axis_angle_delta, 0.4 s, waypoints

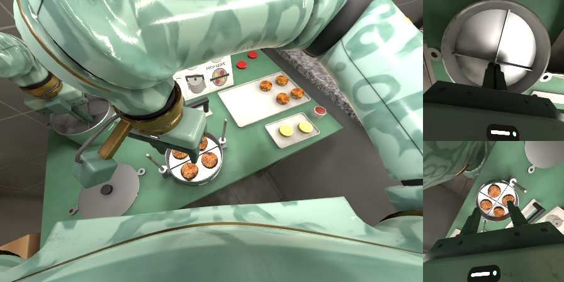R 272 52 175, 0 0 -100, 36 93 0, 58. L 465 378 60, 0 0 -100, 37 -93 0, 3. Base. Camera 158 -5 435, 46 -4 -89, -8 -100 0

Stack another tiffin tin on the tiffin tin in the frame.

right position: 1.7 -1.6 1.6; rotation: -0.62 0.77 -0.14 0.1; gripper: 6.6
left position: 0.0 -0.1 2.9; gripper: 0.0
base: 0.0 0.0 0.0
